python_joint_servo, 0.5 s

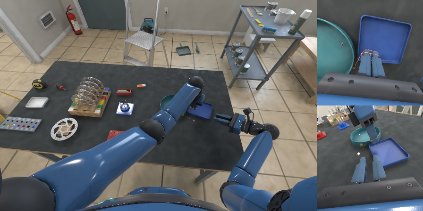R joints 39 8 95 70 -100 100, 509 -301 888, 52 77 -37, 83 -56 0, 18. L joints -37 49 46 4 -83 -166, 607 -194 853, 13 -18 -97, -39 -91 12, 7. Torso joints 624. Base. Camera 104 2 1541, 59 2 -81, 4 -100 0
right.servo_j([0.688, 0.140, 1.662, 1.220, -1.742, 1.752])
right.gripper.move(0.018)
left.servo_j([-0.638, 0.860, 0.801, 0.068, -1.441, -2.903])
left.gripper.move(0.007)
torso.move(0.624)
base.move(0.000, 0.000, 0.000)

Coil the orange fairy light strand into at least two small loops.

right.servo_j([0.643, 0.161, 1.624, 1.219, -1.712, 1.704])
right.gripper.move(0.050)
left.servo_j([-0.637, 0.861, 0.798, 0.068, -1.439, -2.903])
left.gripper.move(0.009)
